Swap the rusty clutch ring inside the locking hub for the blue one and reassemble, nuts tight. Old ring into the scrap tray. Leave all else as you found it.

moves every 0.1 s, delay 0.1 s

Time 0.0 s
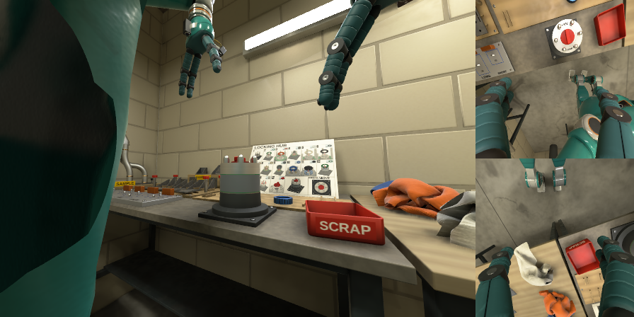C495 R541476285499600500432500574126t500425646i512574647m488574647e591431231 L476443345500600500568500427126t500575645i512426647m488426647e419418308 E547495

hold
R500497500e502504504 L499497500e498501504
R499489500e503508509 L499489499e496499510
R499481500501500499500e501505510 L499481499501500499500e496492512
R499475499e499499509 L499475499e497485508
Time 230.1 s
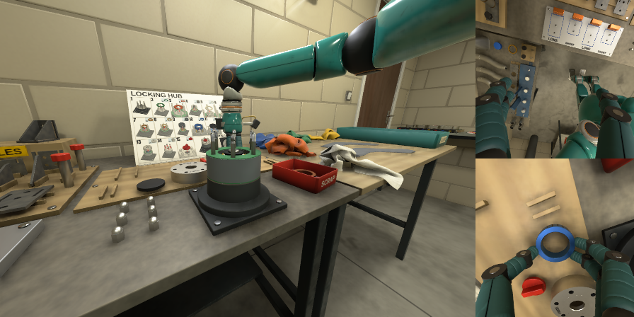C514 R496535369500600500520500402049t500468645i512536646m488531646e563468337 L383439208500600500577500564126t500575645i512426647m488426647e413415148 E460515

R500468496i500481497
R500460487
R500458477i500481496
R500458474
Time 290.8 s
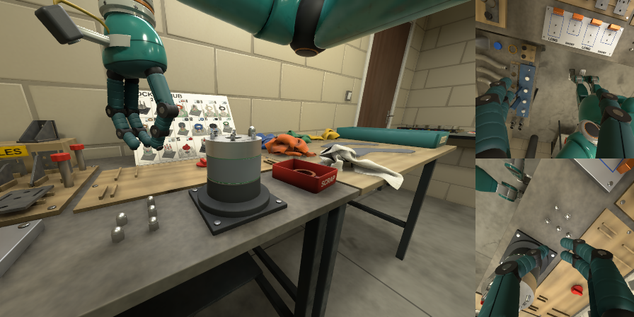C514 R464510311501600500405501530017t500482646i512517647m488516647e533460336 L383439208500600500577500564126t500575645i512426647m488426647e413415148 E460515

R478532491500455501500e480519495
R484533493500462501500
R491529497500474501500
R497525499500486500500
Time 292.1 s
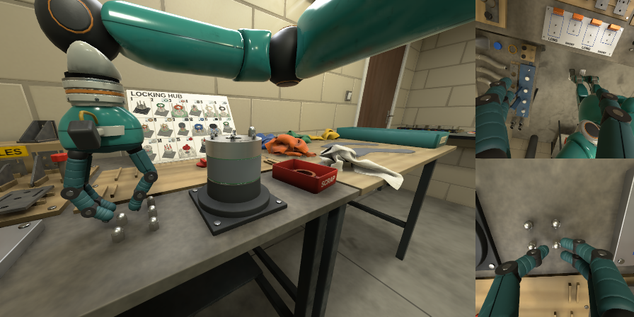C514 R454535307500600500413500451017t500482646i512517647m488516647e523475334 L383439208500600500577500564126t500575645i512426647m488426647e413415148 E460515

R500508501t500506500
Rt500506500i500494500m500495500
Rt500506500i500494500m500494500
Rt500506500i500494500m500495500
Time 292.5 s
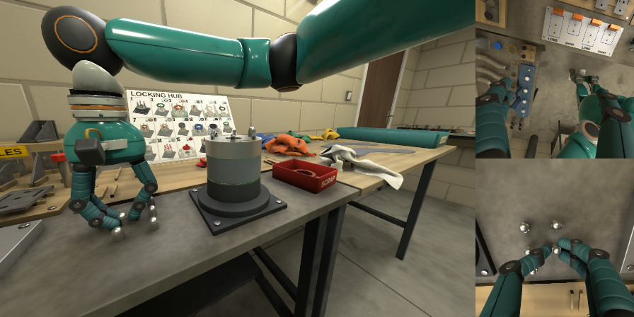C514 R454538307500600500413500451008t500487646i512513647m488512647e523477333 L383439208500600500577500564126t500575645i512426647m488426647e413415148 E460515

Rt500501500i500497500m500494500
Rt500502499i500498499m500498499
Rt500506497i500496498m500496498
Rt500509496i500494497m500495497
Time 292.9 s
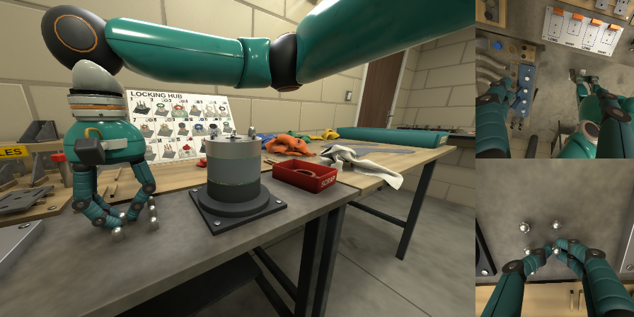C514 R454538307500600500413500451003t500489646i512510647m488509648e523476333 L383439208500600500577500564126t500575645i512426647m488426647e413415148 E460515

hold
R500498500500499500500
R500484500500496500500i500494498m500495498
R500468500500490500500
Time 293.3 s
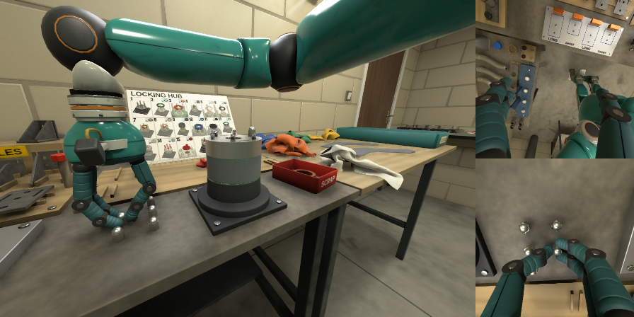C514 R454538307500600500413500451001t500490645i512509647m488509647e523476333 L383439208500600500577500564126t500575645i512426647m488426647e413415148 E460515

R505460502500478500500
R510460504500466500500
R516463507500457500500e516477505
R521466509500452500500
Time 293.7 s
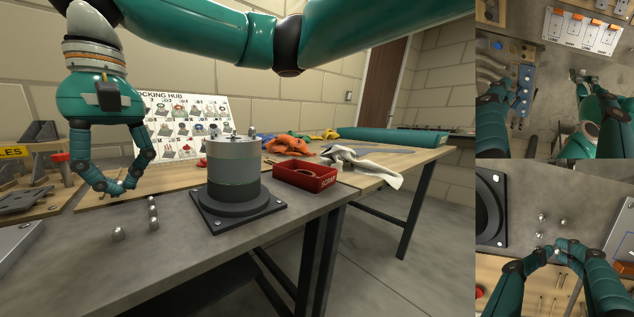C514 R456522308500600500433500426001t500490645i512509647m488509647e525468335 L383439208500600500577500564126t500575645i512426647m488426647e413415148 E460515

R524468510500450500500
R525468510501449500500
R525470510501449499500
R526472510500449499500
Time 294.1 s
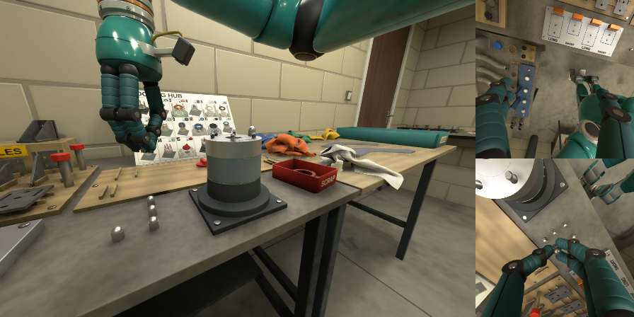C514 R466507312499600500501500400001t500490645i512509647m488509647e535461337 L383439208500600500577500564126t500575645i512426647m488426647e413415148 E460515

R528479511500449499500e527491502
R529486511500449499500e528493501
R528494510500449500500
R527501509500452500500
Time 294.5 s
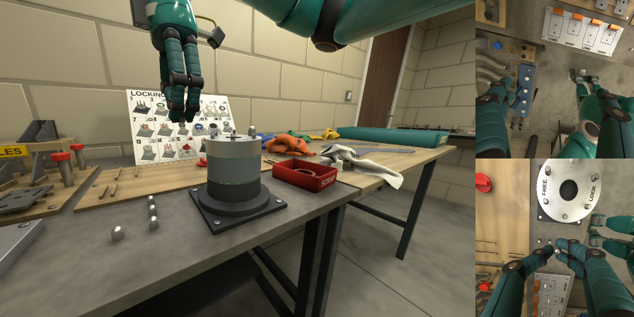C514 R478498316500600500570500429001t500490645i512509647m488509647e547457338 L383439208500600500577500564126t500575645i512426647m488426647e413415148 E460515

R521508507500467499500
R513511505500483499500
R505509502500493500500
R501503501
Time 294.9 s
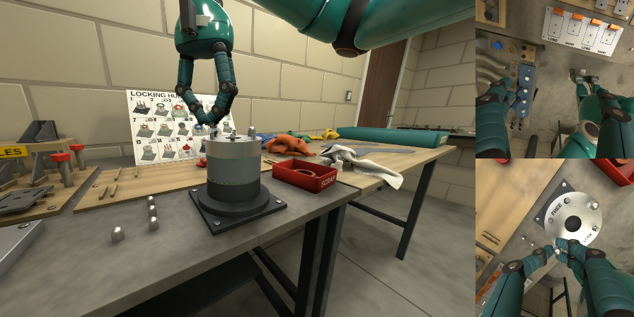C514 R487500319500600500596500472001t500490645i512509647m488509647e557460338 L383439208500600500577500564126t500575645i512426647m488426647e413415148 E460515

hold
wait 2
R500501499
hold
R501503499
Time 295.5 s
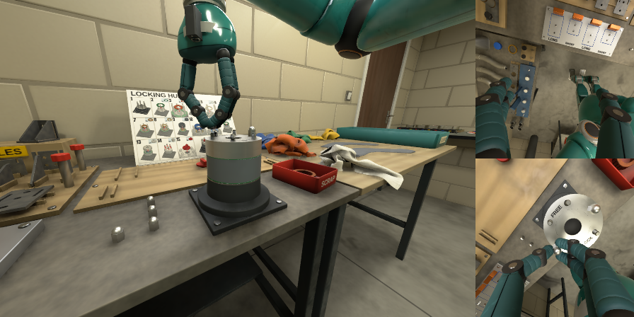C514 R488501320500600500597500474001t500490645i512509647m488509647e558460338 L383439208500600500577500564126t500575645i512426647m488426647e413415148 E460515

R500505500
R500506500
R500505500
R500505500
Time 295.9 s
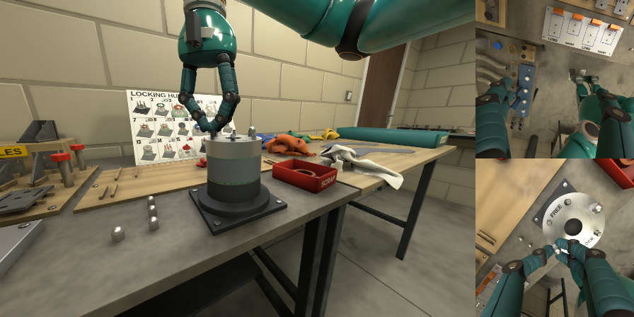C514 R488503319500600500597500474001t500490645i512509647m488509647e558461338 L383439208500600500577500564126t500575645i512426647m488426647e413415148 E460515

R500505500
hold
R500501500
R500500500
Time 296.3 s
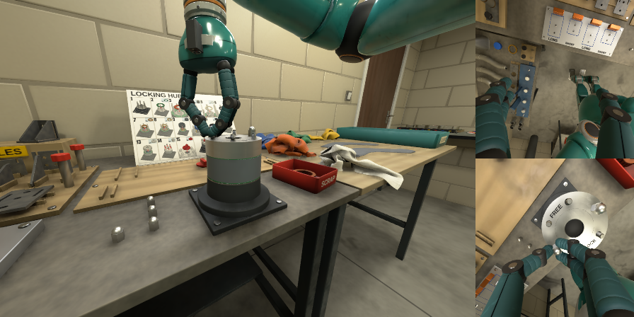C514 R488505319500600500597500474001t500490645i512509647m488508647e558462338 L383439208500600500577500564126t500575645i512426647m488426647e413415148 E460515

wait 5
R500500501500524500500t500508497i500493497m500494498
R500500502500548500500t500510496i500491496m500493497
R501501502500556500500
R501501501500556500500m500492497
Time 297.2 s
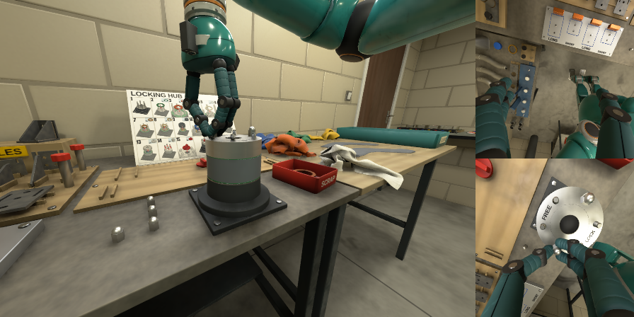C514 R488505320500600500581500442001t500491645i512509647m488509647e558461338 L383439208500600500577500564126t500575645i512426647m488426647e413415148 E460515

R501500501500557500500e503493499
R501500500500557500500
R501500500500557500500
R501500500500557501500
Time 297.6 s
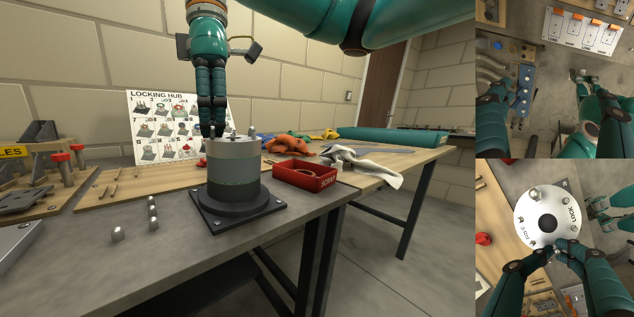C514 R488505320500600500509500400000t500491646i512508646m488508646e559459337 L383439208500600500577500564126t500575645i512426647m488426647e413415148 E460515

R501500499500557501500e503492498
R501500499500557500500
R500500499500557500500
R500500499500557500500
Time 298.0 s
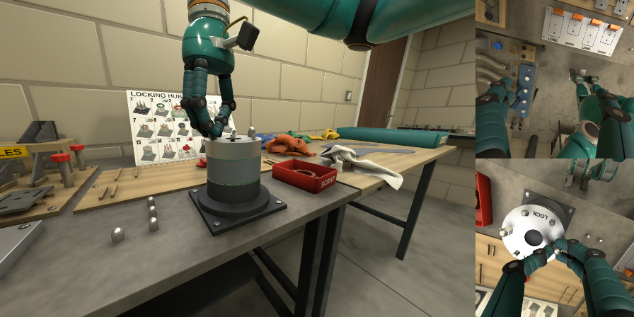C514 R489505320500600500431500428000t500491646i512508646m488508646e561457337 L383439208500600500577500564126t500575645i512426647m488426647e413415148 E460515

R500500499500557500500
R499501498500557501500
R499501499500557501500e502494499
R499500499500557500500
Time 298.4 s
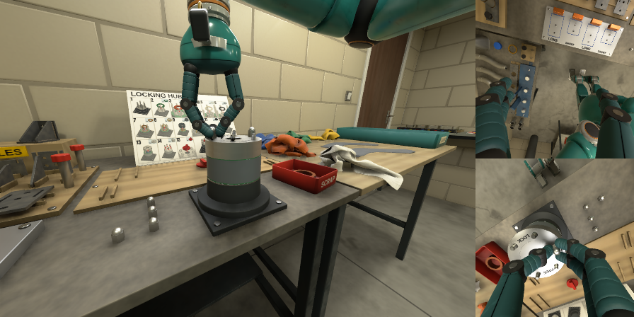C514 R489505319500600500400500506000t500490646i512508646m488508646e561456337 L383439208500600500577500564126t500575645i512426647m488426647e413415148 E460515

R498500499500557500500
R498500499500557500500
R498500499500557501500e500495499
R498501500500557501500
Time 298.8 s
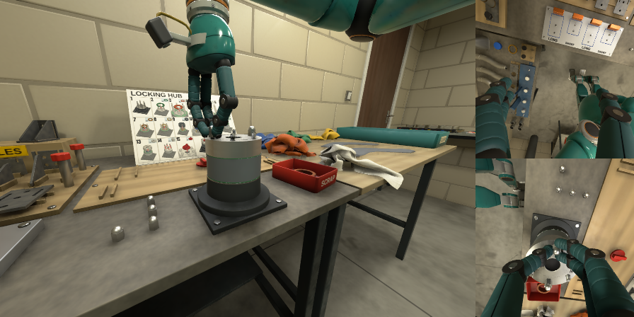C514 R489505319501600500440500580000t500490646i512508646m488508646e561453336 L383439208500600500577500564126t500575645i512426647m488426647e413415148 E460515

R498500500500557501500
R498500501500557500500e500494499
R498501501500557500500t500511495i500493497m500494497
R498500501500553500500
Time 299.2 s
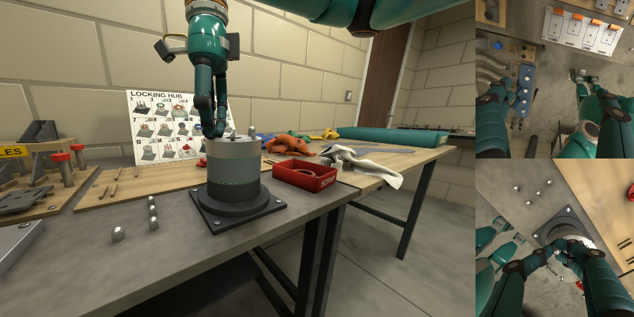C514 R488505319500600500521500598000t500490646i512508646m488508646e561451336 L383439208500600500577500564126t500575645i512426647m488426647e413415148 E460515

R498500501500533500500
R499500501500512500500
hold
hold
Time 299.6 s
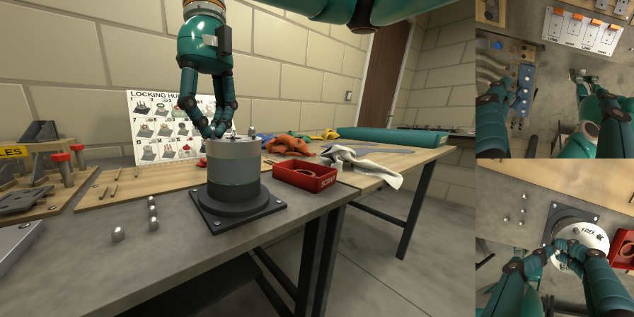C514 R488505319500600500567500574000t500491646i512508646m488508646e560450336 L383439208500600500577500564126t500575645i512426647m488426647e413415148 E460515

R500499501500501500500t500508497i500495498m500495498
Rt500503499i500498499m500498499
R500499501t500499500i500501500m500501500
R500499501500494501500t500498500i500502500m500502500
